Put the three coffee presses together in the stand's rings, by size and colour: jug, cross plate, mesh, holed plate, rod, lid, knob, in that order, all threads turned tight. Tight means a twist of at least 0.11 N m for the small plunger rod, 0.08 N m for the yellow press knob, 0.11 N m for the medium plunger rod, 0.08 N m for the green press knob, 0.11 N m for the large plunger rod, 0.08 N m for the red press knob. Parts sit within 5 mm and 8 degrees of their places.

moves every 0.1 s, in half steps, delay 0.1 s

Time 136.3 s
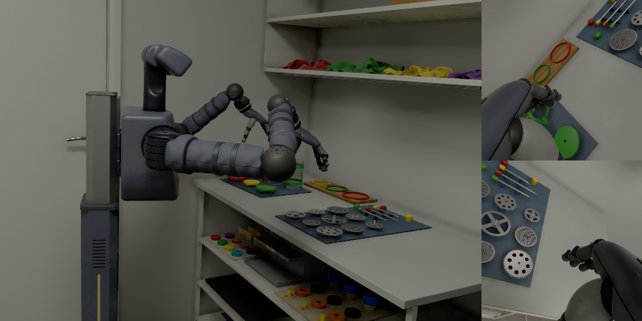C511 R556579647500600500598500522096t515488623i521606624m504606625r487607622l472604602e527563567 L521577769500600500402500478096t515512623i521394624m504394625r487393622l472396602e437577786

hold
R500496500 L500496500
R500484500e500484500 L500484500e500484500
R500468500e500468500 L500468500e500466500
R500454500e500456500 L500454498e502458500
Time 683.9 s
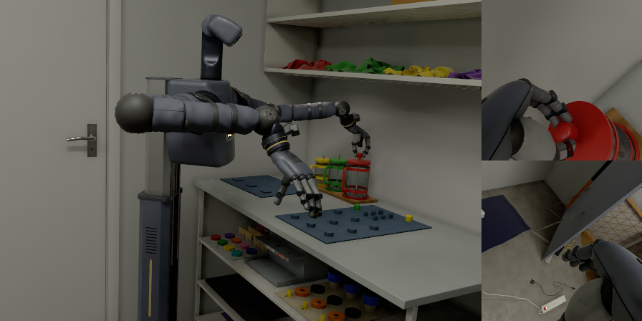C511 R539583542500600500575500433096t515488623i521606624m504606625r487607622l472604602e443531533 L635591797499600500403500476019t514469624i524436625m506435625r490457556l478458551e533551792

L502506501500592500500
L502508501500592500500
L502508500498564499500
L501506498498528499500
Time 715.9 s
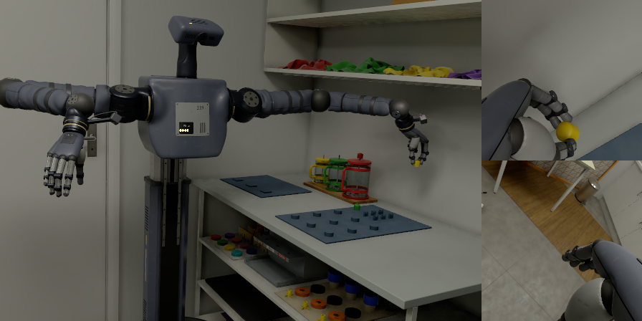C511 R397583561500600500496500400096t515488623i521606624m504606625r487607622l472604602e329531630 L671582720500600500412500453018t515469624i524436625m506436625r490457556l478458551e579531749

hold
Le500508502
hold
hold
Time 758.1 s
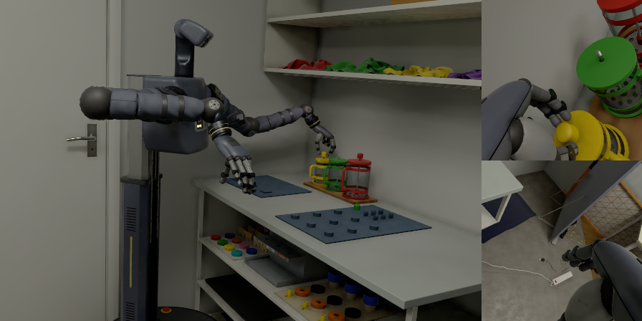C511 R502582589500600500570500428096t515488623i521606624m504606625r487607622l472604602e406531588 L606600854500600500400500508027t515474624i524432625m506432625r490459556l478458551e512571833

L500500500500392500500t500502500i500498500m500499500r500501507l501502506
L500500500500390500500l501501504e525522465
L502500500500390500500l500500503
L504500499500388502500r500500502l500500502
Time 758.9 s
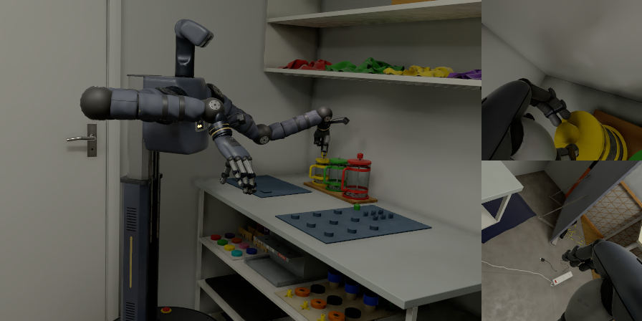C511 R502583589500600500570500428096t515488623i521606624m504606625r487607622l472604602e406532588 L606600854501600500492500400031t515476624i524430625m506431625r490460565l478461559e526577816

hold
hold
hold
hold
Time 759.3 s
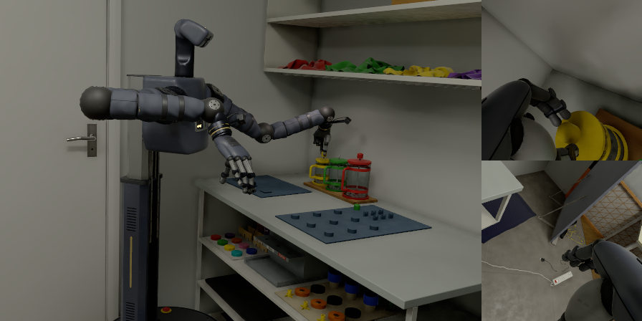C511 R502583590500600500570500428096t515488623i521606624m504606625r487607622l472604602e406532588 L606600854500600500496500400031t515476624i524430625m506431625r490460566l478461559e529575814

Lt500496500i500504500m500505500
hold
Lt500496500i500504500m500505500
Lt500496500i500504500m500504500
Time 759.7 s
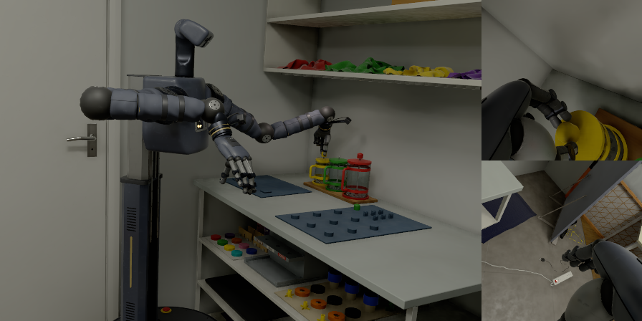C511 R502583589500600500570500428096t515488623i521606624m504606625r487607622l472604602e406532588 L606600854500600500496500400024t515473624i524433625m506435626r490460566l478461559e529575814

Li500504500
L500502500t500501500i500499500m500501499
L500504500t500496499i499501500m500503499r500500499l501500499
L500506500t501491498i499503499m500505498r500500497l501500497
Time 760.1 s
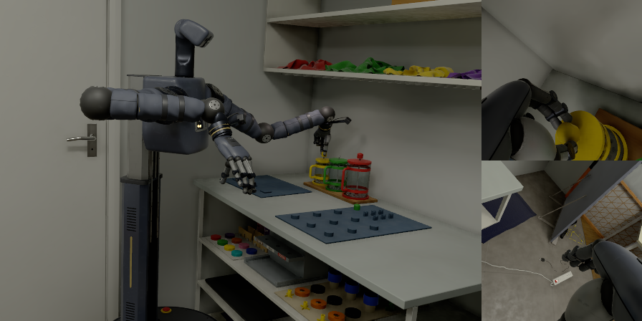C511 R502583589500600500570500428096t515488623i521606624m504606625r487607622l472604602e406532588 L606600854500600500496500400022t515472624i524435625m506436625r490460566l478461559e529575814

Lt501488497i499505499m500506498
Lt501488497r500500497
L500506500t501488496i499505498m500506497r500500497l500500498
Lt501487496i499507498m500508497l501500498
L500506500r500500497l501499498
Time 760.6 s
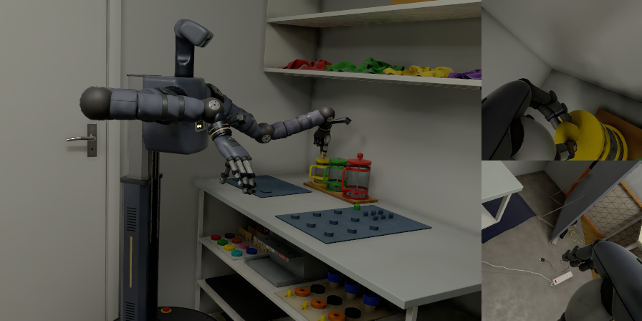C511 R502583589500600500570500428096t515488623i521606624m504606625r487607622l472604602e406532588 L606600854500600500496500400019t515470624i523436625m506437625r490460561l479460555e529575814

Lr500500497l500499498
L500506500500520500500
L502508500500556500500r500499497l500500498
L500506500500584500500
L498506500500592502500m500507498l500499498
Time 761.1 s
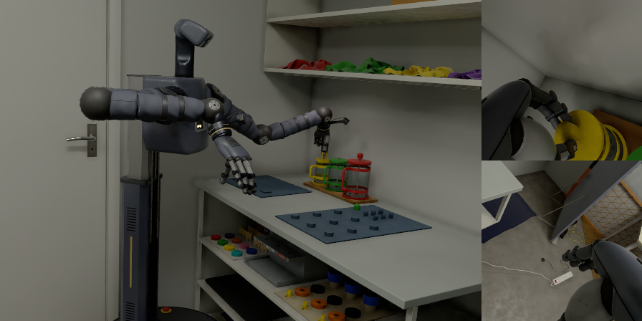C511 R502583589500600500570500428096t515488623i521606624m504606625r487607622l472604602e406532588 L606601854500600500477500403019t516470624i523436625m506438625r490460558l479460553e524578817

L500506500500594502500
L502506500498594500500t500487497r499499499
L501506498498594500500
L500508500500594500500
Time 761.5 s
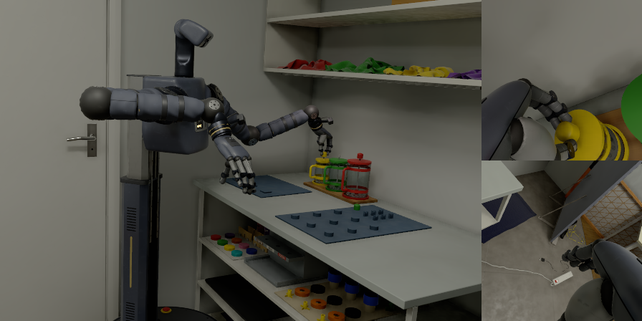C511 R502583589500600500570500428096t515488623i521606624m504606625r487607622l472604602e406532588 L606601854499600500421500439019t516470624i523436625m506438625r490459557l478459551e513580827

L500508500500594500500r500498499
L500506500500594500500
L502508500498594499500
L502508501498594499500
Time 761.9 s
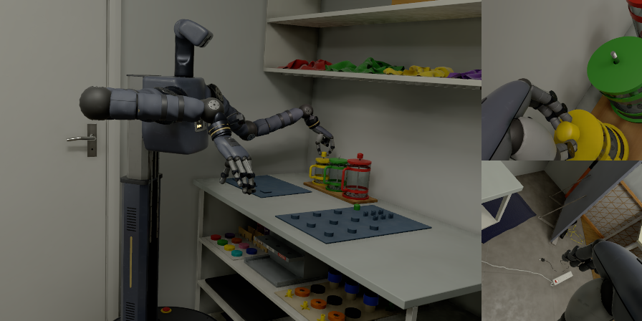C511 R502583589500600500570500428096t515488623i521606624m504606625r487607622l472604602e406532588 L606600854499600501400499504019t516470624i523436625m506438625r490457556l478458551e511575832

L500506500500572500500
L500506498500536500500
hold
hold
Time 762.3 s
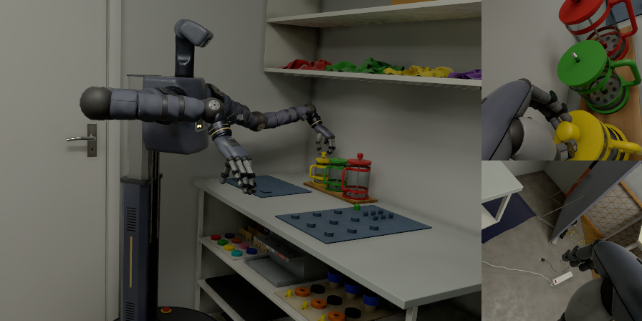C511 R502583589500600500570500428096t515488623i521606624m504606625r487607622l472604602e406532588 L606601854500600500414500552019t516471624i523436625m506438625r490457556l478458551e521564830

L500504500t500490497i500504499m500505498
L502500500t500497499i500502499m500502499
Lt500501500i500499500m500499500
L500498500500496500500t500502500i500498500m500498500
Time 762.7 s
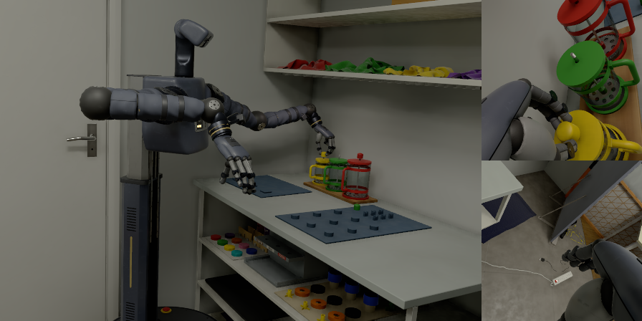C511 R502583589500600500570500428096t515488623i521606624m504606625r487607622l472604602e406532588 L606600854500600500415500552019t516471624i524436625m506437625r490457556l478458551e521564830

L500498500500466500500t500503500i500496500m500496500e474542502
L500500500500432500500t500504500i500496500m500496500e462574495
L498502500500412500500e464582480
L498500500500400500500t500501500m500496500r500501502l500501501
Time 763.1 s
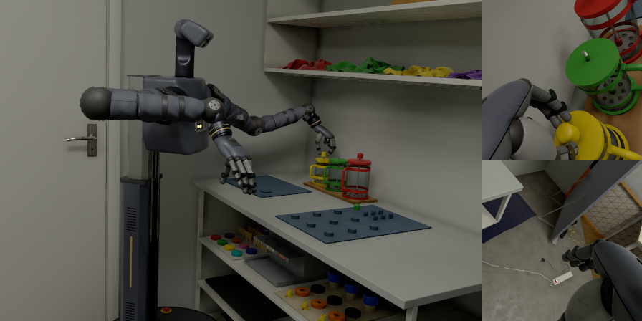C511 R502583589500600500570500428096t515488623i521606624m504606625r487607622l472604602e406532588 L606600854499600500404499529026t515475624i524433625m506434625r490457556l478458551e516572830

L500500500500392500500r500502504l500501503
L502498500502390500500i500499500m500498500r500503505
L501500498502390500500r500502506l501501505e530520454
L501500498500388500500r500501504
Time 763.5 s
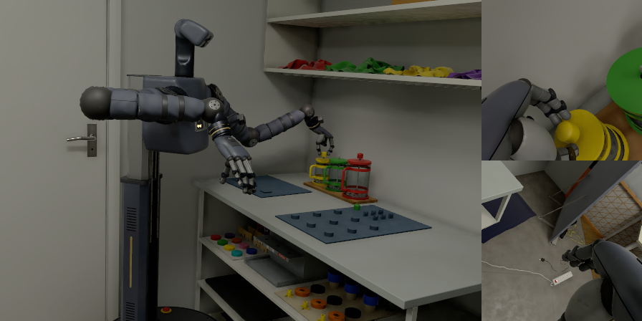C511 R502583589500600500570500428096t515488623i521606624m504606625r487607622l472604602e406532588 L606600854500600500412500453030t515476624i524431625m506430625r490459559l478460553e513583824

L504500499500388502500t500501500l500500503
L502498500500388502500r500500502l500500502
L501498498500410502500r500500502l500500502
L500498498502454501500r500500502
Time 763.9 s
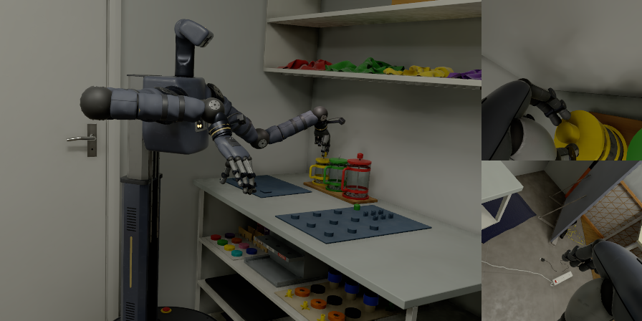C511 R502583589500600500570500428096t515488623i521606624m504606625r487607622l472604602e406531588 L606601854501600499476499403031t515476624i524430625m506430625r490460563l478460557e526581812

Lr500500502
hold
Ll501501501
hold
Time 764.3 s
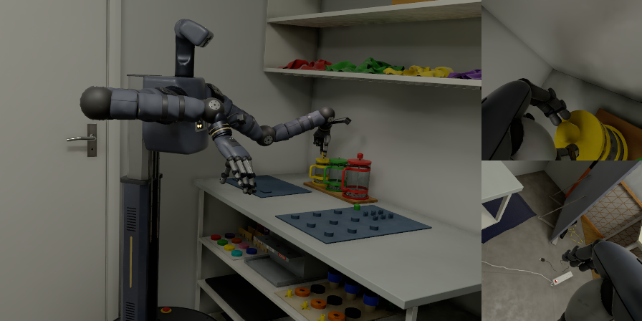C511 R502583589500600500570500428096t515488623i521606624m504606625r487607622l472604602e406531588 L606600854500600501496501400031t515476624i524430625m506430625r490460566l478460559e530577809

Lt500498500i500502500m500504500
Lt500496500i500504500m500505500
Lm500505499
Lt500496500i500504500m500505499
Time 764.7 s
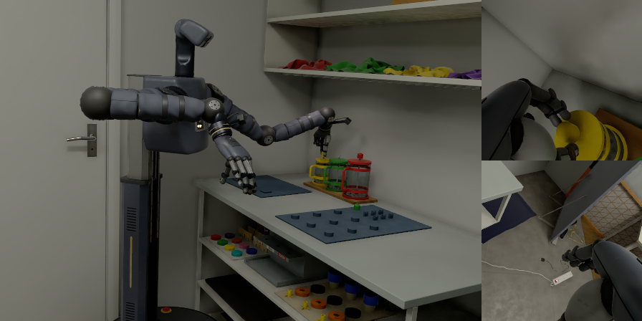C511 R502583589500600500570500428096t515488623i521606624m504606625r487607622l472604602e406531588 L606600854500600501496501400027t515475624i524432625m506433626r490460566l479461560e530577809

Lt500497500i500504500m500504500
Lt500497500i500504500
L500502500t500497499i500501499m500501499r500500499
L500506500t500491498i499502499m500503498r500500497l500500498
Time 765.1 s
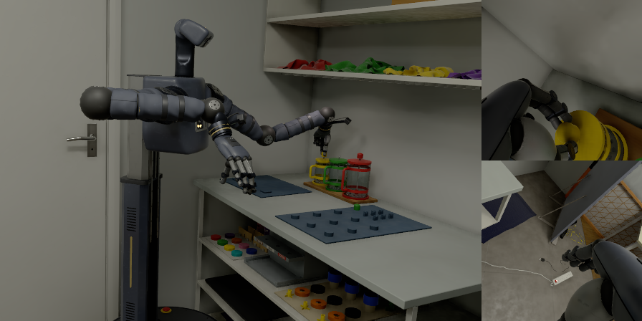C511 R502583589500600500570500428096t515488623i521606624m504606625r487607622l472604602e406531588 L606600854500600500496500400021t515472624i524436625m506437626r490460566l479461560e530577809

L500508500t501486496i499504498m500505497
L500508500i499505499r500500497l501500497
Li499506499m500506498r500500497l501499497
Lr500500497
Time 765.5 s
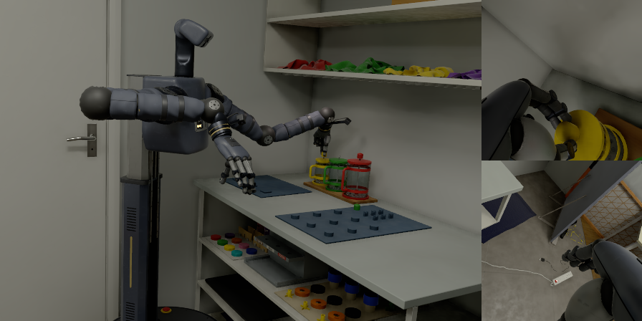C511 R502583589500600500570500428096t515488623i521606624m504606625r487607622l472604602e406531588 L606601854500600501496501400019t515471624i524436625m506437624r490460563l479461558e530578809

L502506500498504500500r500500497l500500498
L502508500498534500500r500500497l500500498
L500508502499570502500
L500506502500590502500r500499497l500499498
